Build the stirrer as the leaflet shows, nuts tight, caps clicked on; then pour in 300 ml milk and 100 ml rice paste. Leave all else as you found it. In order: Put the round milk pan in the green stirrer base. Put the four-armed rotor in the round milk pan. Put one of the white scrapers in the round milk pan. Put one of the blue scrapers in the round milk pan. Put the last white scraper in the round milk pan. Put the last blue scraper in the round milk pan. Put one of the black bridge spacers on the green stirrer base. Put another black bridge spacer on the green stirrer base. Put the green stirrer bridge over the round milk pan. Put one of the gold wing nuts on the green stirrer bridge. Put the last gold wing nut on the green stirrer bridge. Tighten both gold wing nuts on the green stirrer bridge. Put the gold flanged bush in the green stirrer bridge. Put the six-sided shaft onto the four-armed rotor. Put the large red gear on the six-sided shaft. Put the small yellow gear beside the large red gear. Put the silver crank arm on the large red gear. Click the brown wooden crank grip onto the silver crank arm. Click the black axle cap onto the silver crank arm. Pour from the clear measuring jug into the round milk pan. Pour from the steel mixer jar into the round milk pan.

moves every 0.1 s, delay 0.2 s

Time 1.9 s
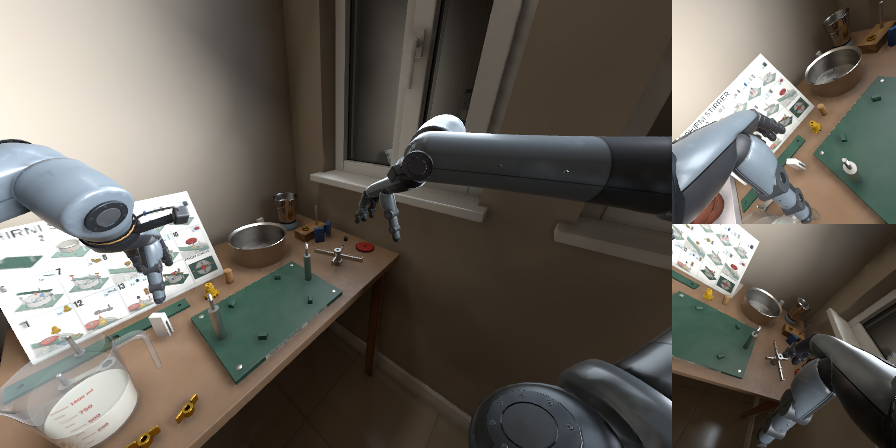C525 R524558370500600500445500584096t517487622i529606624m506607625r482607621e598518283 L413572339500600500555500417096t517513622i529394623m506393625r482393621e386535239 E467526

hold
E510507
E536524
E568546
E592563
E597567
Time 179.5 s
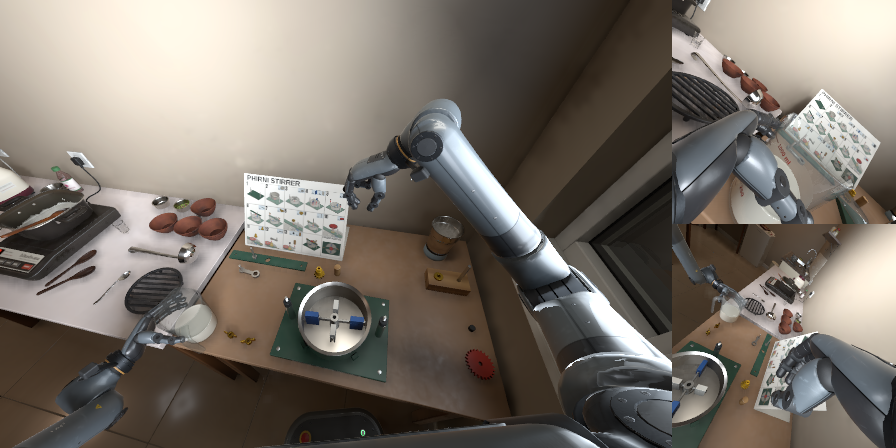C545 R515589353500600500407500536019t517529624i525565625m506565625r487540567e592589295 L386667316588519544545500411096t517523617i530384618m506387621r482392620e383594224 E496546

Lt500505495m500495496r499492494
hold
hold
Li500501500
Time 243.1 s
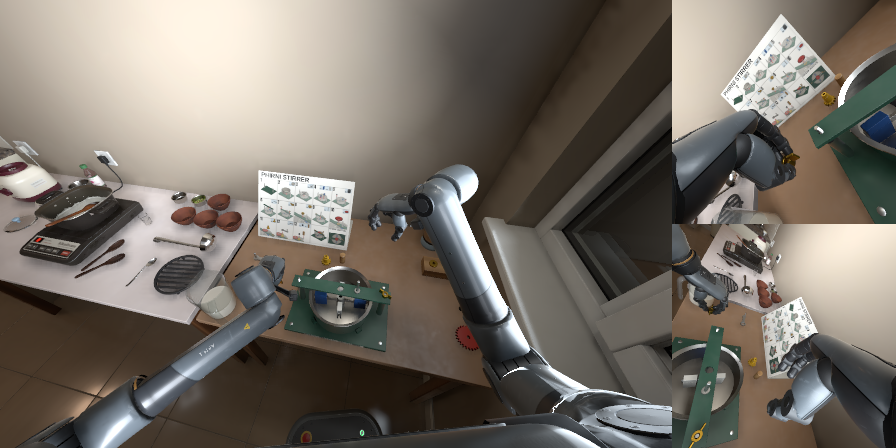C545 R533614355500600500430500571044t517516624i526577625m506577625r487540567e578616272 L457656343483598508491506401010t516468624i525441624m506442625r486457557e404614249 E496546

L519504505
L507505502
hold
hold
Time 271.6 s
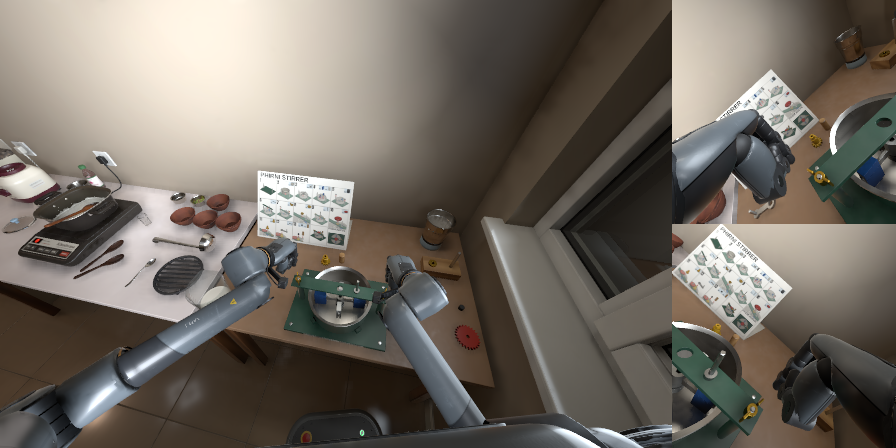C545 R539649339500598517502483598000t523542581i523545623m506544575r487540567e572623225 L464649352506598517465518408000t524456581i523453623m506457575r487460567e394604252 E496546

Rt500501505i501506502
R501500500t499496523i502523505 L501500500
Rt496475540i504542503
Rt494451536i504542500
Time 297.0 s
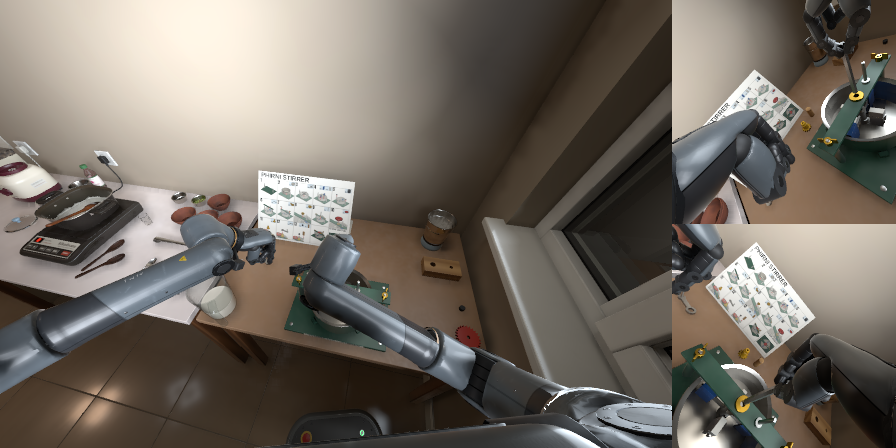C545 R502632341514599505499495600000t517540623i524552623m506557625r486543556e567620271 L448639348500600499441500419000t524456581i523453623m506457575r487460567e380582257 E496546

R500502499501488500500
R501502498501487501500
R502502498501487501500
R502502499501486500500
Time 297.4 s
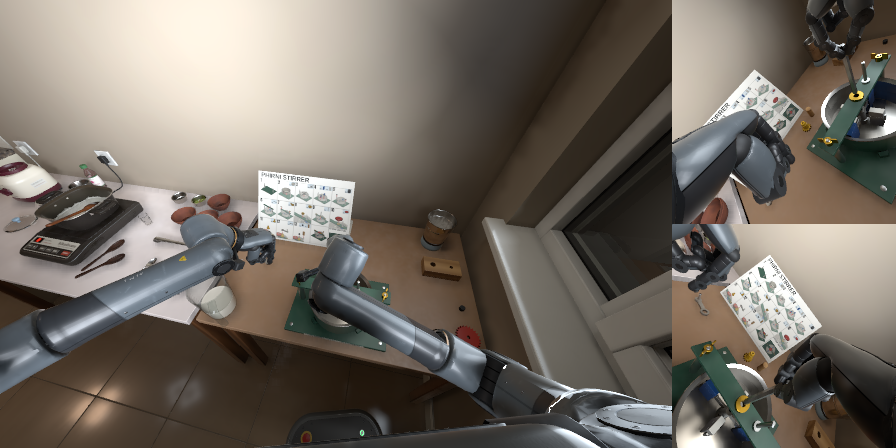C545 R502633340512599509482494598000t517540623i524552623m506557625r486543556e573619269 L448639348500600499441500419000t524456581i523453623m506457575r487460567e380582257 E496546

R501503499500486500500m500486492
R500502499500487500500
R501502499501488501500
R501502499501490501500
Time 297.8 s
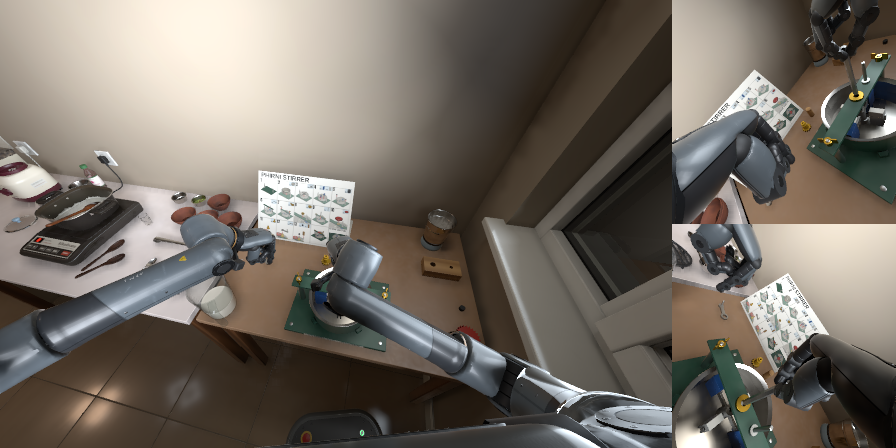C545 R502634340511599511465493593000t517540623i524552623m506557625r486543556e578618268 L448639348500600499441500419000t524456581i523453623m506457575r487460567e380582257 E496546

R501501499500493500500
R500500500500497500500
R500500500
hold
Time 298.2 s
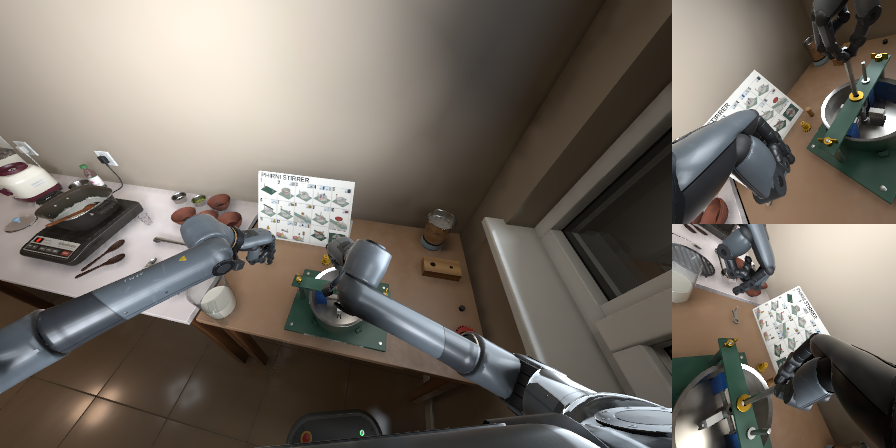C545 R502635340509599513453492588000t517540623i524552623m506556625r486543556e583616267 L448639348500600499441500419000t524456581i523453623m506457575r487460567e380582257 E496546

hold
hold
R500501499500501501500
R500502499
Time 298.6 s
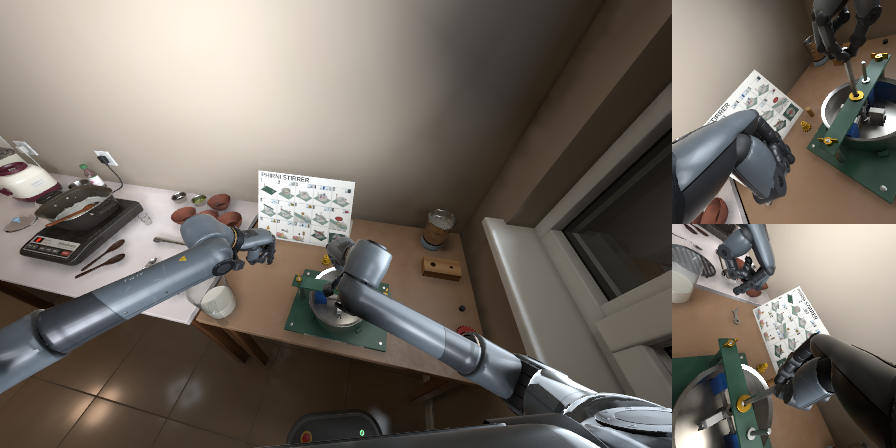C545 R502635340508599513453492588000t517540623i524552623m506556625r486543556e583616267 L448639348500600499441500419000t524456581i523453623m506457575r487460567e380582257 E496546

R500504499500501501500
R500506500t497515494i500498499
R500506500500501500500
R500504500
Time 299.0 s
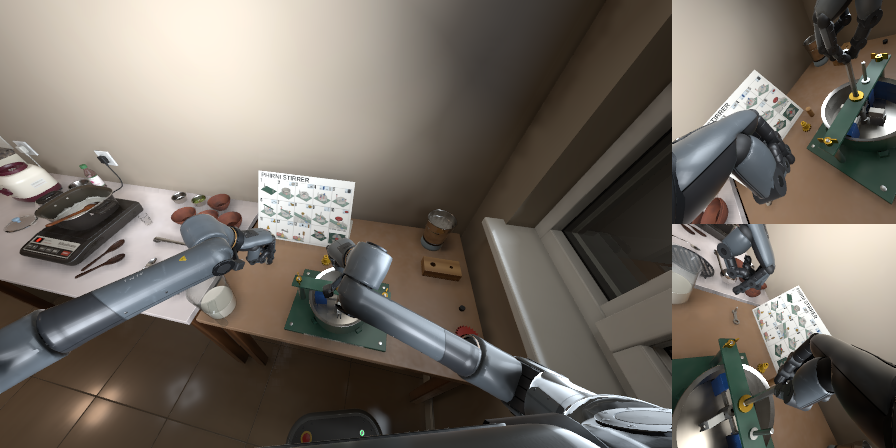C545 R502637340507599513455492589000t517540623i524552623m506557625r486543556e583617266 L448639348500600499441500419000t524456581i523453623m506457575r487460567e380582257 E496546

hold
hold
hold
R501503500
R501507500499500500500
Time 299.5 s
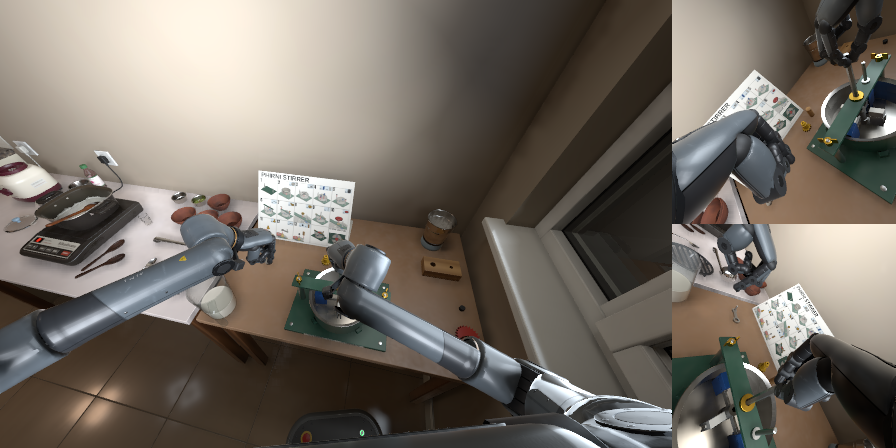C545 R502638340508599513455492589000t517540623i524552623m506557625r486543556e583617265 L448639348500600499441500419000t524456581i523453623m506457575r487460567e380582257 E496546

R500514500e502500499
R499519501499500500500e502500498
R500521501499500500500
R500522500499500500500
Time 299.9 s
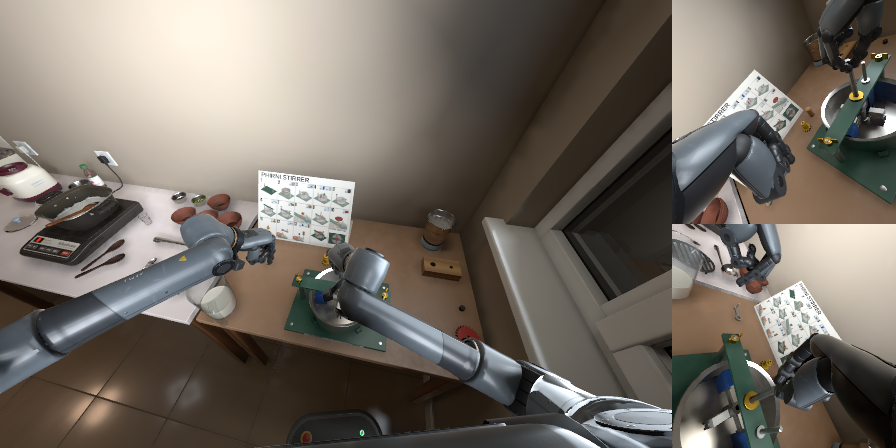C545 R502643340508599512455493589000t517540623i524552623m506557625r486543556e583617265 L448639348500600499441500419000t524456581i523453623m506457575r487460567e380582257 E496546

R499519500499500500500
R499514500
R500509500
R501504500
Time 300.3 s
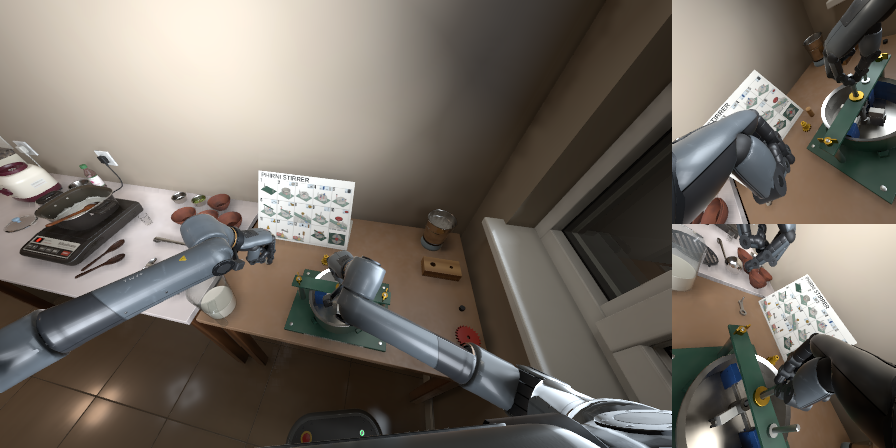C545 R502652340508599510455494589000t517540623i524552623m506557625r486543556e583618263 L448639348500600499441500419000t524456581i523453623m506457575r487460567e380582257 E496546

hold
R500500500
hold
hold
Ri500499500m500485491
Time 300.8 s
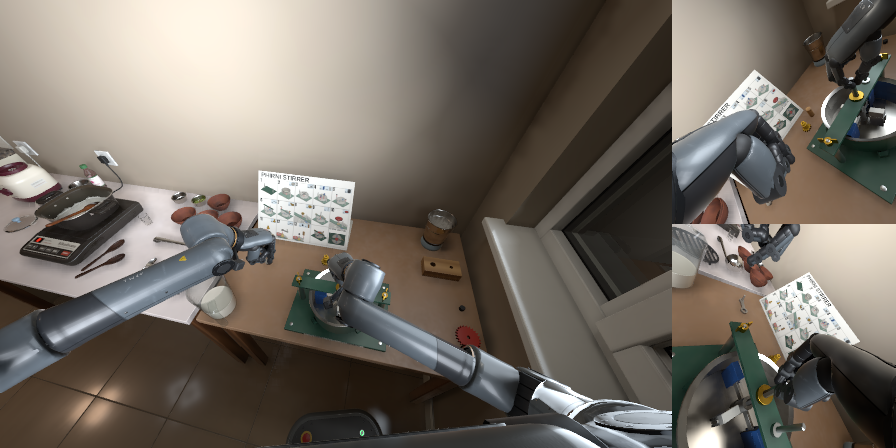C545 R502653340508599510455494589000t517540623i524552623m506557625r486543556e583618262 L448639348500600499441500419000t524456581i523453623m506457575r487460567e380582257 E496546

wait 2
R500502500
R501506500
R501511499501500500500
R500515499502500500500
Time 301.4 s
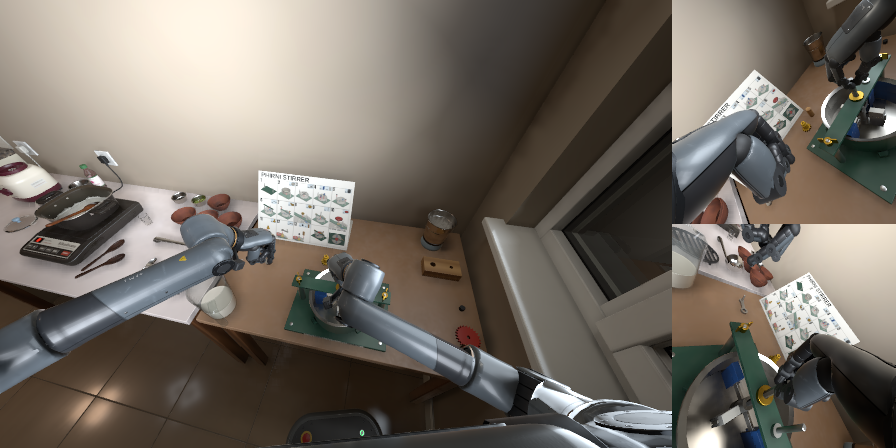C545 R502654340508599510455494589000t517540623i524552623m506557624r486543556e583618262 L448639348500600499441500419000t524456581i523453623m506457575r487460567e380582257 E496546

R500516499
R500514498501500501500
R500509499501500501500
R500505500t498511496m500489494
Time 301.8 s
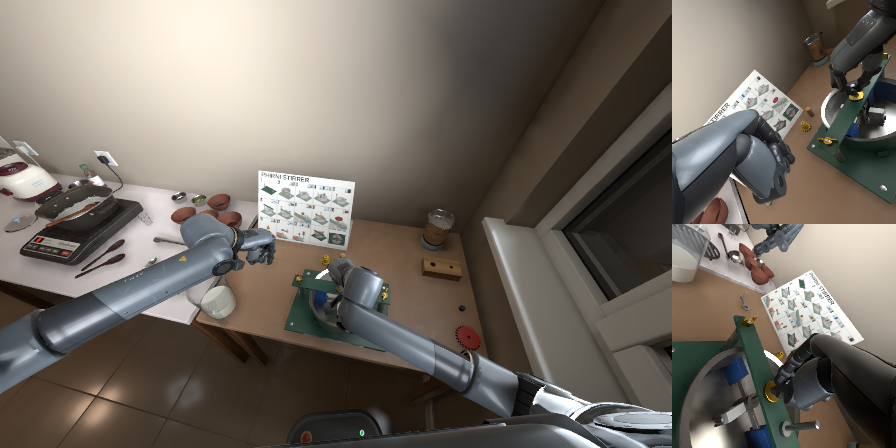C545 R502659340508599512455493589000t517540623i524552623m506557624r486543556e583619260 L448639348500600499441500419000t524456581i523453623m506457575r487460567e380582258 E496546

Rt499504499i500499500m500496498
Rt500499500i500501500m500501500
Rt500499500i500502500m500501500
Rt500498500i500503500m500501500
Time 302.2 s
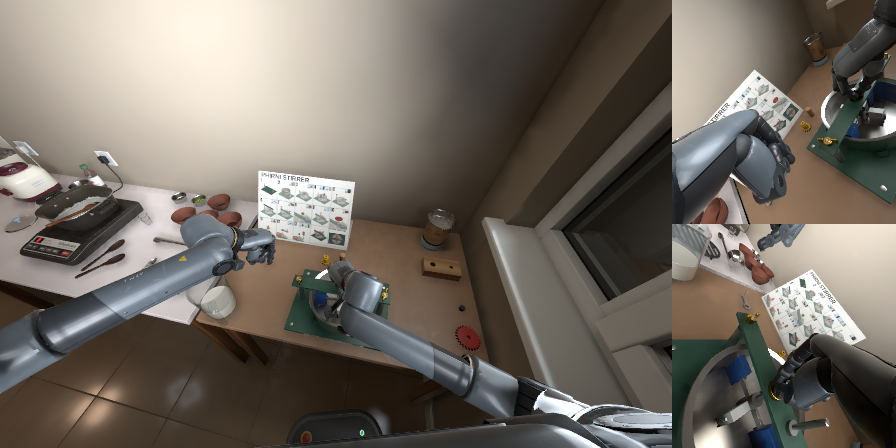C545 R502662340507599513455492589000t517539623i524552624m506557624r486543556e583619259 L448639349500600500441500419000t524456581i523453623m506457575r487460567e380582258 E496546

Rt500498500i500503501m500502500
Rt500494500i501507501m500505500r500499502
Rt500491500i501509500m500508499r500499505
Rt500490500i501508500m500505500r500497506
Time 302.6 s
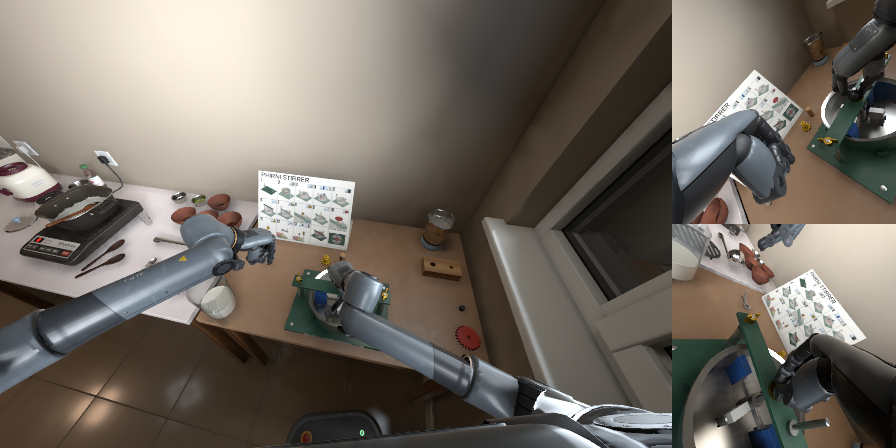C545 R502662339507599513455492589005t517537623i524555624m506560625r486543556e583619259 L448639348500600499441500419000t524456581i523453623m506457575r487460567e380582258 E496546

Rt500495500m500502500r500498506
Rt500499501i500503501r500499505
Rm500499500r500500504
hold
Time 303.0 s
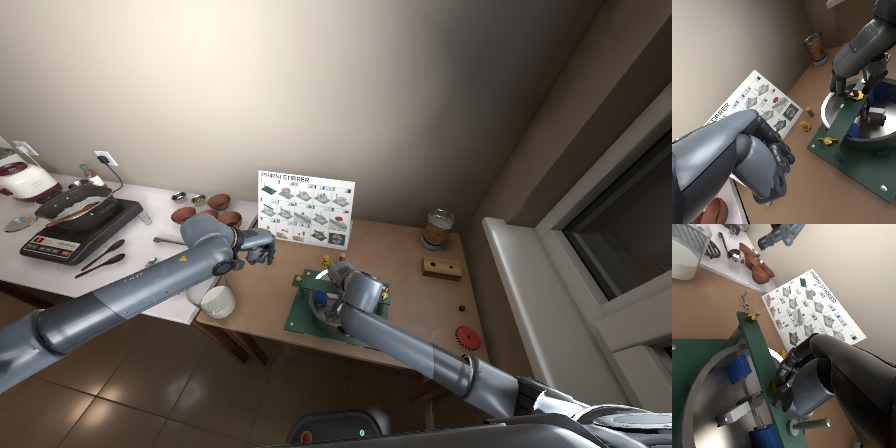C545 R502662339507599513455492589021t517527623i525564624m506566624r487540562e583619259 L448639348500600499441500419000t524456581i523453623m506457575r487460567e380582257 E496546

Rt500501500
hold
R500499500
R501494500
R501486500500501500500
R502472500500504500500
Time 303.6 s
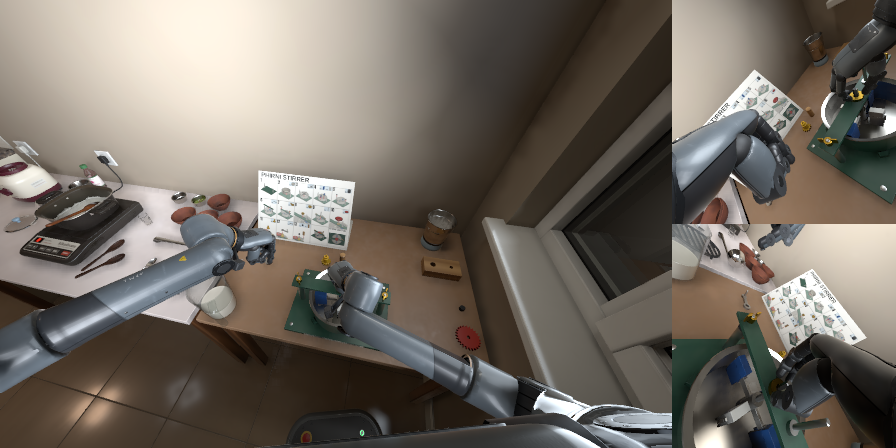C545 R502662339507599513455492589020t517529624i525565625m506565624r487540566e583619259 L448639348500600499441500419000t524456581i523453623m506457575r487460567e380582257 E496546

R504460501499508500500e497499508
R509453502499512501500e495500510
R517453504499516501500t500498500i500502500m500502500e494501508
R530461505499518501500t500492500i501508500m500508500
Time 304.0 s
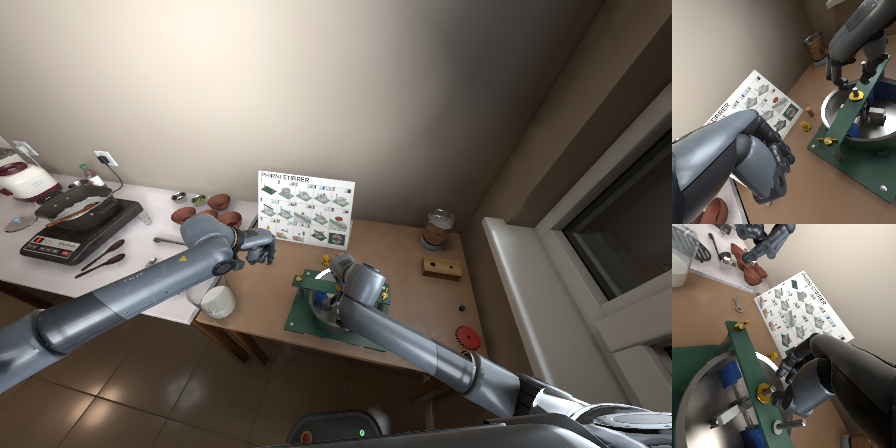C545 R503651340508599512461492592020t517529624i525565625m506565624r487540566e582619261 L448639348500600499441500419000t524456581i523453623m506457575r487460567e380582257 E496546

R541472504498518501500t500487500i501513500m500513500
R549487502498518500500t500483500i502516500m500517500
R554500500499519500500t500482500i502517500m500518500
R555510496499519501500t500481500i502518500m500518500
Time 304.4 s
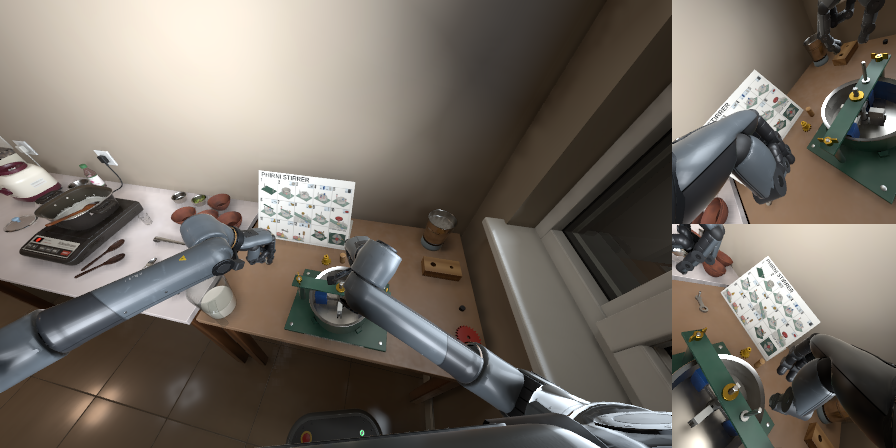C545 R518633342508599508488493599039t517519624i526575625m506575625r487540566e584619259 L448639348500600499441500419000t524456581i523453623m506457575r487460567e380581257 E496546

R553517493499518501500t500483500i502516500m500517500e517496467
R552522491500518501500i501511500m500511500e516495466
R551524489500519501500e512495465
R548525487500518501500
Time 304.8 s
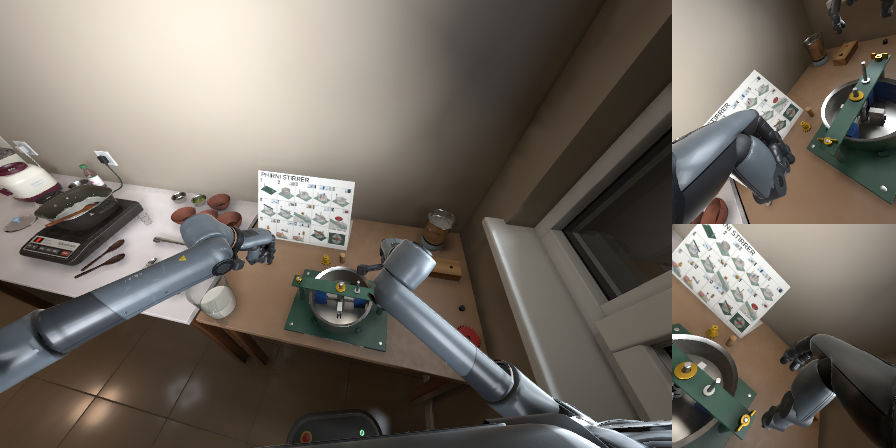C545 R538637340508600504512495599080t517499624i528595625m506595625r487540566e589618249 L448639348500600499441500419000t524456581i523453623m506457575r487460567e380582257 E496546

R547527485500518501500t500499500
R546528483499518501500
R546529482500519501500
R544529481500519501500e500494472
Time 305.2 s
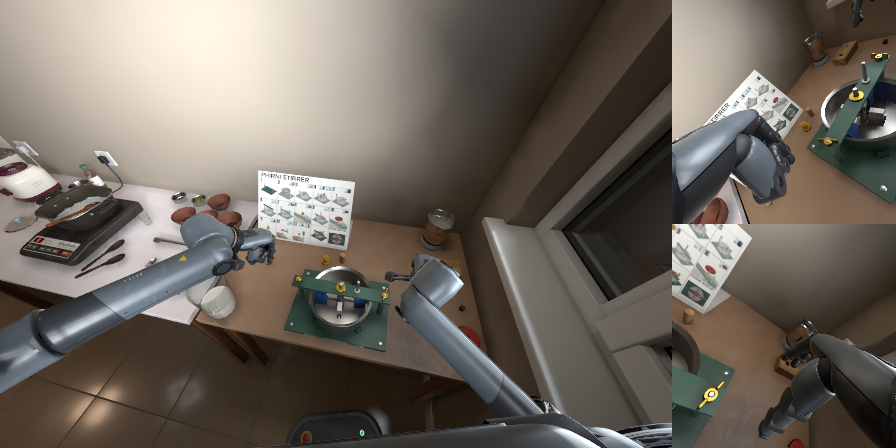C545 R562650334506600502542496591090t517493624i528600625m506600625r487540566e593615230 L448639348500600499441500419000t524456581i523453623m506457575r487460567e380582257 E496546

R543529479500518501500
R542530477500518500500
R541531476500518500500
R539532475501518501500
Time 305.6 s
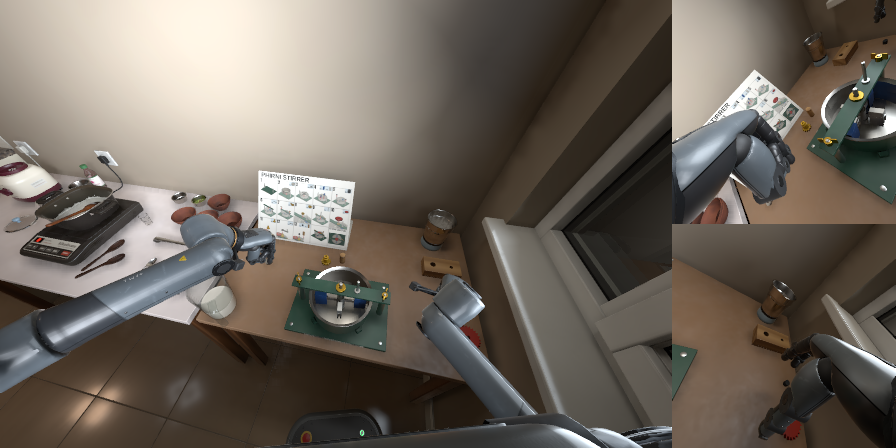C545 R581662325504600500565497576091t517493624i528600625m506600625r487540566e591613218 L448639348500600499441500419000t524456581i523453623m506457575r487460567e380582257 E496546

R538532475501518501500e493498483
R534533476501517501500e493499488
R529532478501516501500e491501492
R520525484500512501500
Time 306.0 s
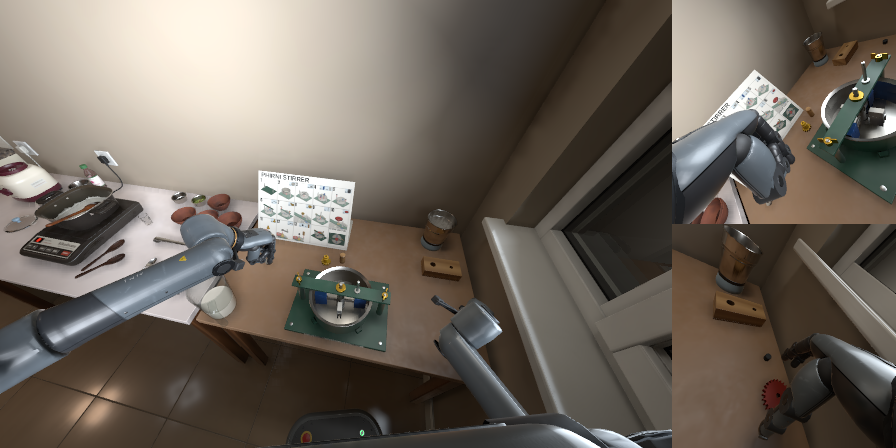C545 R598676314503600500583498556091t517493624i528600625m506600625r487540566e588612211 L448639348500600499441500419000t524456581i523453623m506457575r487460567e380582258 E496546

R511516491500507500500
R505508496
R502502499500501500500
R500499500
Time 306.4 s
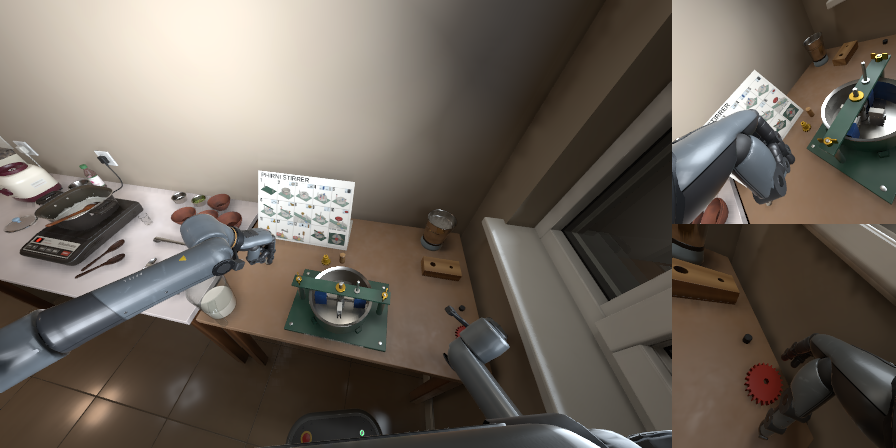C545 R606686308501600501591498542091t517493624i528600625m506600625r487540566e585613210 L448639348500600499441500419000t524456581i523453623m506457575r487460567e380582257 E496546

hold
hold
hold
R501505505
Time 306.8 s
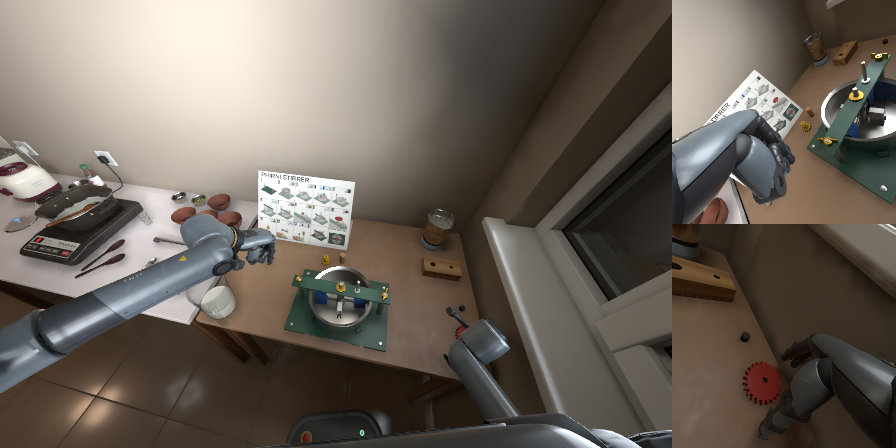C545 R606686308501600501591499542091t517493624i528600625m506600625r487540566e585613210 L448639348500600499441500419000t524456581i523453623m506457575r487460567e380582257 E496546

R503512510
R504520513500500499500
R504524513
R503521509
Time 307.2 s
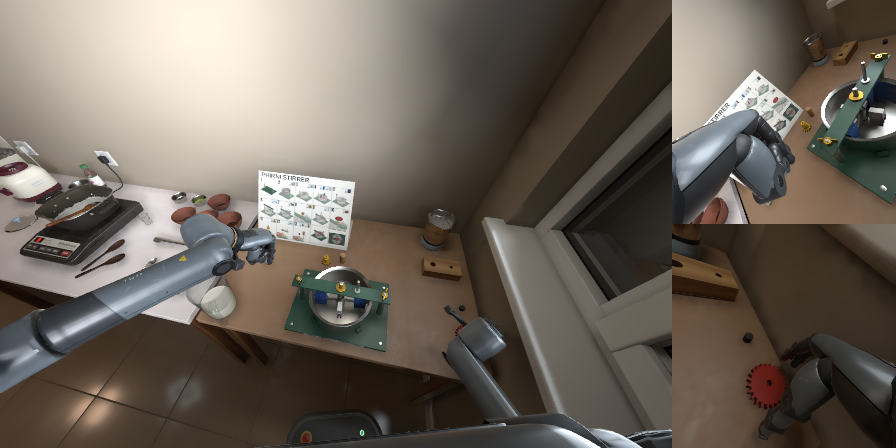C545 R607691312502600501591498542091t517493624i528600625m506600625r487540566e585615215 L448639348500600500441500419000t524456581i523453623m506457575r487460567e380582258 E496546

R501514503
R500506500
hold
hold
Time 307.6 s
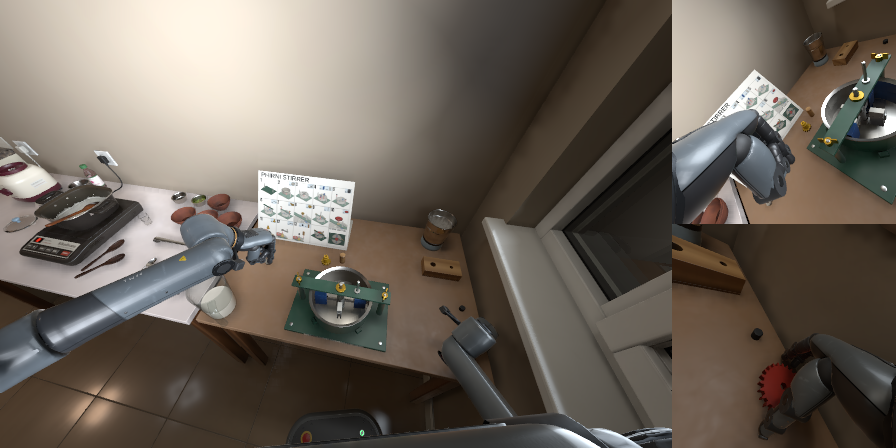C545 R608697314502600501591498542091t517493624i528600625m506600625r487540566e584617218 L448639348500600499441500419000t524456581i523453623m506457575r487460567e380582257 E496546

R500501500t500502500i500498500m500497500
Rt500504500i500496500m500495500
Rt500505500
Rt500505500i500497499m500495500
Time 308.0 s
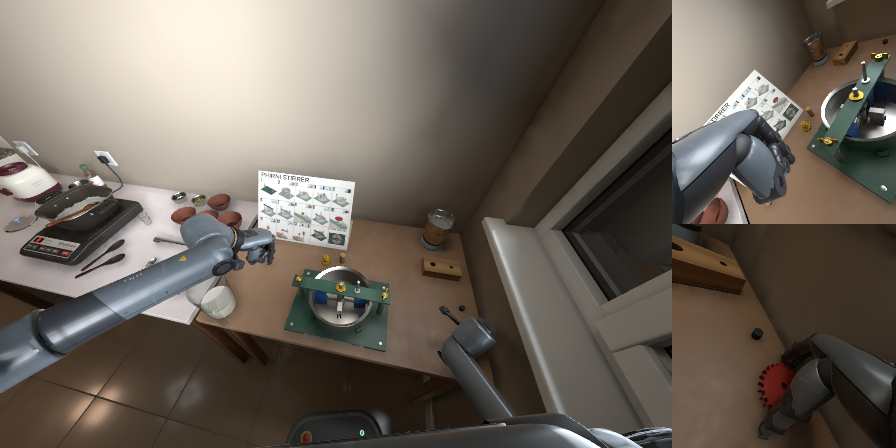C545 R608697314502600501591498542089t517494624i528599625m506600625r487540566e584617219 L448639348500600499441500419000t524456581i523453623m506457575r487460567e380582257 E496546

Rt500505500i500497499m500495500
Rt500505500i500496500m500495500
Rt500506500i499494500m500495500
Rt500506500i499494500m500495500
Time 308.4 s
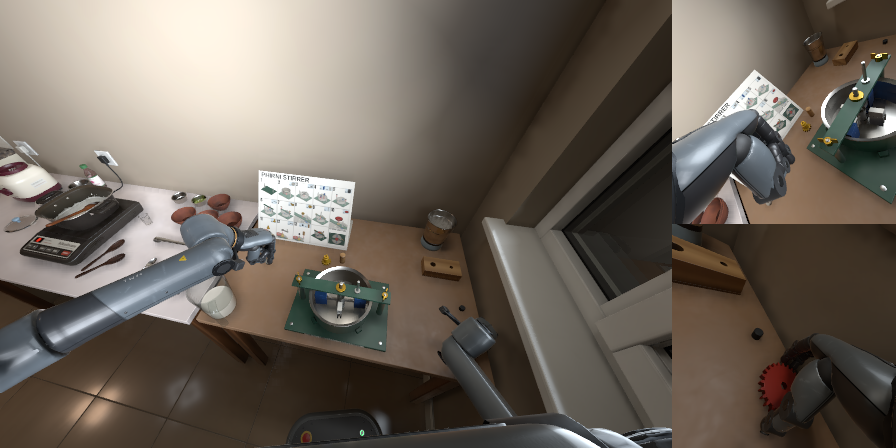C545 R608697314502600501591498542079t517498623i528593624m506593624r487540566e584617219 L448639348500600500441500419000t524456581i523453623m506457575r487460567e380582258 E496546

Rt500507500m500495500
Rt500502500i499495500m500500501
Rt500505501i500498500m500499500
Rt501509501i500497500m500497500r500500499
Rt501513501i500496500m500495499r500500497
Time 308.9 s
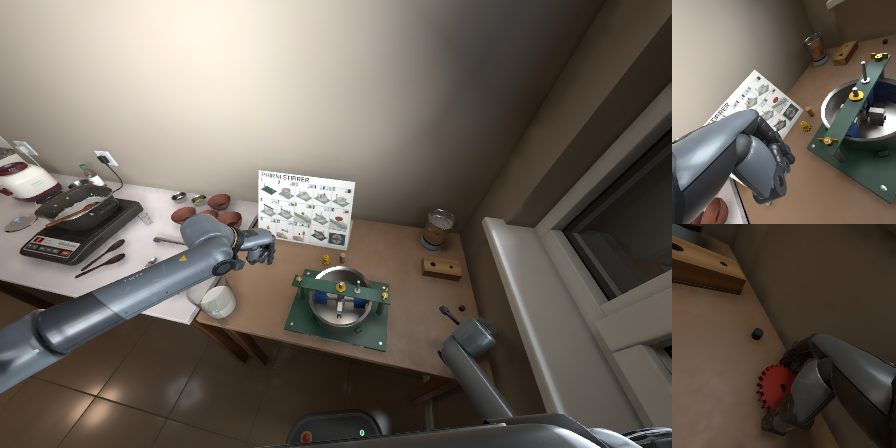C545 R608697314502600501591498542073t517500623i527588624m506590625r487540566e584617219 L448639348500600499441500419000t524456581i523453623m506457575r487460567e380582258 E496546

hold
Ri500495501r500500497
Ri500495500m500496500r500500497
hold
